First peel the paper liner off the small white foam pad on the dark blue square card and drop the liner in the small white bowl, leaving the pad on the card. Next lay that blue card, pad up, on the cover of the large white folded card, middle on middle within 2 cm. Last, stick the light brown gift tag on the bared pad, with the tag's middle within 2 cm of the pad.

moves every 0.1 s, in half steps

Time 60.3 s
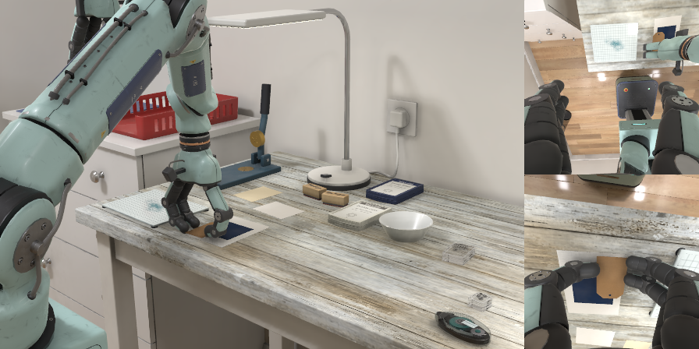C516 R467632596500600500426500567037t500471658i515530660m485531660e466517521 L419555625500600500570500429153t500592677i515409678m485409678e349479570

Rt500493501i500505501m500504501
Rt500494502
Rt500497501i500504501m500503501
Rt500498501
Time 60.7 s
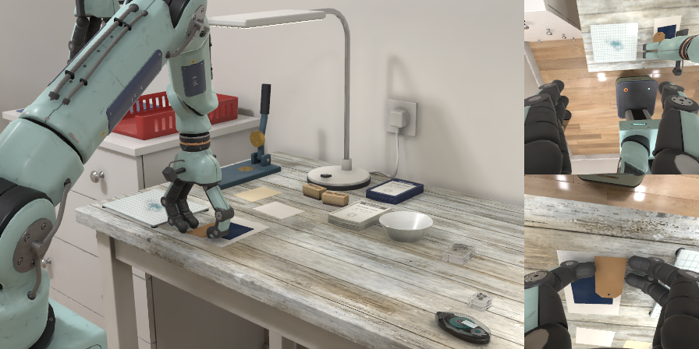C516 R467632596500600500426500567047t500464659i515535661m485535661e466517521 L419555625500600500570500429153t500592677i515409678m485409678e349479570

hold
R500500500t500497503i500503504m500503504
Ri500503504
R500500500t500497502i500503504m500503504
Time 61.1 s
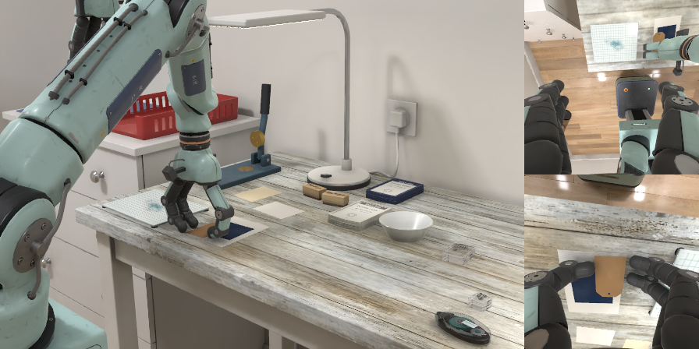C516 R467632596500600500426500567050t500462661i515536663m485535663e466516520 L419555625500600500570500429153t500592677i515409678m485409678e349479570

Ri500504503m500503503
Rt500496502i500505504m500505504
R498502499t500497501i500505504m500506504
R498500499t500499500i500506504
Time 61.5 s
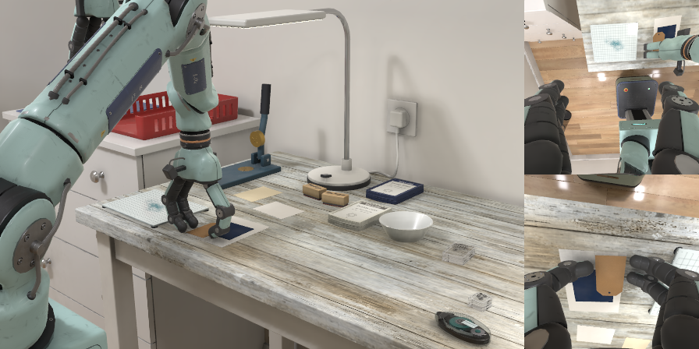C516 R467631596500600500426500567055t500459663i515537666m485537666e466516520 L419555625500600500570500429153t500592677i515409678m485409678e349479570

R498496499t500501499m500505503
R497492501t500501501
R499492502m500503501
Ri500499499m500500499
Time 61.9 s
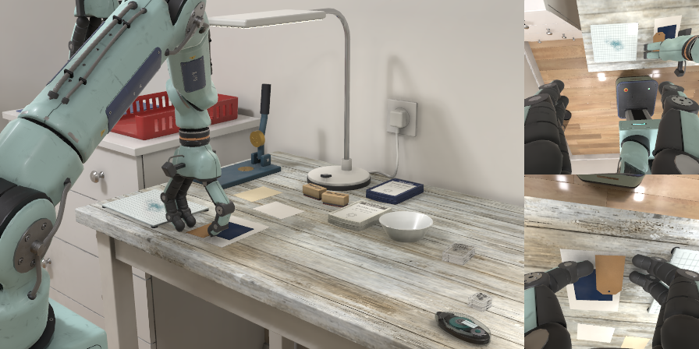C516 R467630596500600500426500567059t500460664i515542669m485542669e466515520 L419555625500600500570500429153t500592677i515409678m485409678e349479570

Ri500497498m500497498
R500500500i500497498m500497498
hold
Ri500499499m500499499
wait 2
R499498502t500502497i500498496m500498496
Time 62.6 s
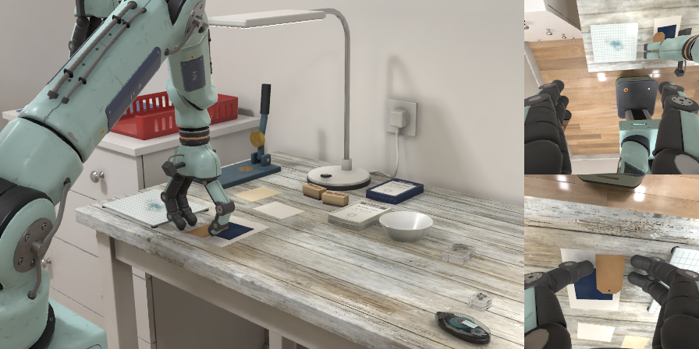C516 R467630596500600500426501567055t500460664i515538666m485538666e466515520 L419555625500600500570500429153t500592677i515409678m485409678e349479570

R500496504502500501500t500506494i500494494m500494494
R498496508t500509495i500491495m500492495
R498496512502500501500t500510498i500490498m500490498
R493498517501500503500i500494499m500494499
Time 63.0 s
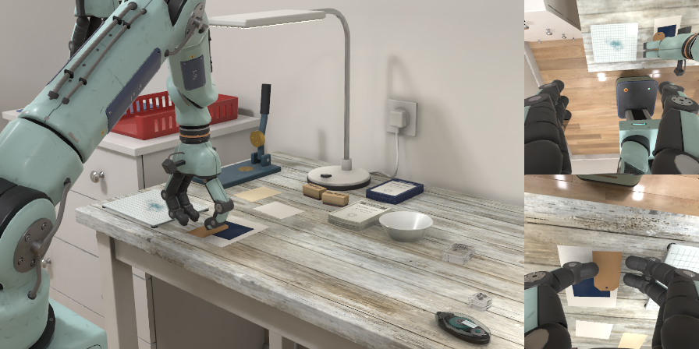C516 R466629599500600501426499567035t500470659i515528660m485529660e466516520 L419555625500600500570500429153t500592677i515409678m485409678e349479570

R494500519501500503500t500504500i500495500m500495500
R495502518t500503500i500497500m500496500
R496502516503500502500t500503500i500501500m500501500
R496500511t500499500i500499500m500499500
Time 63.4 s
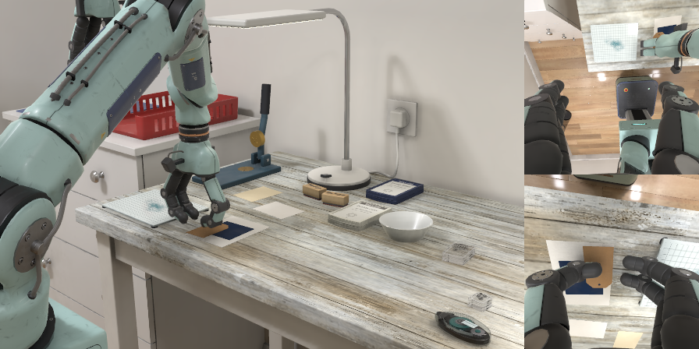C516 R465629602498600502426497567029t500474659i515526660m485526660e465518522 L419555625500600500570500429153t500592677i515409678m485409678e349479570

R499500506
R498504503
R499508502t500501500i500499500m500499500
R500510500t500501500
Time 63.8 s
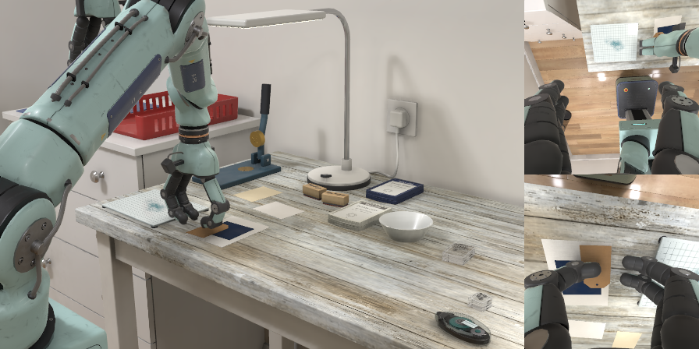C516 R465630603498600502426497567029t500473659i515525660m485525660e465519523 L419555625500600500570500429153t500592677i515409678m485409678e349479570

R501508498
R501508498t500501500
R500506500
R500504500t500501500
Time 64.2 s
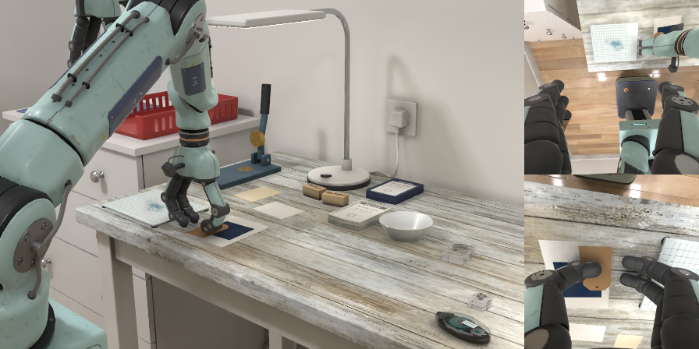C516 R465632603498600502426497567028t500474659i515524660m485524660e465520523 L419555625500600500570500429153t500592677i515409678m485409678e349479570

R500502500t500501500
R500502500
R500504500
hold
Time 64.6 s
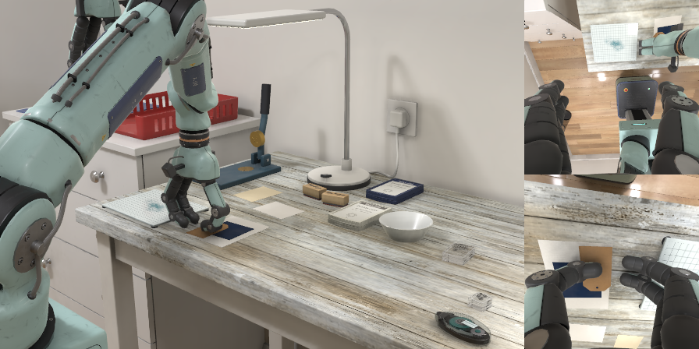C516 R465632603498600502426497567027t500474658i515524660m485524660e465520523 L419555625500600500570500429153t500592677i515409678m485409678e349479570

hold
hold
hold
hold
